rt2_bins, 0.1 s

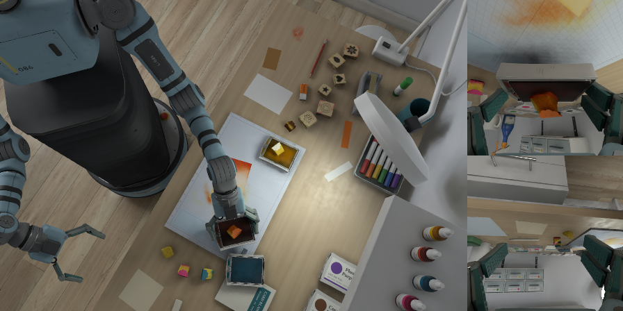R 551 -59 99, 47 60 -64, -79 61 0, 112. L 598 337 59, 64 -5 -77, 7 100 0, 111. Camera 664 313 1087, -27 8 -96, 29 96 0

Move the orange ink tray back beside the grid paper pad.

0 128 128 128 128 128 128 17 127 137 128 129 127 132 41
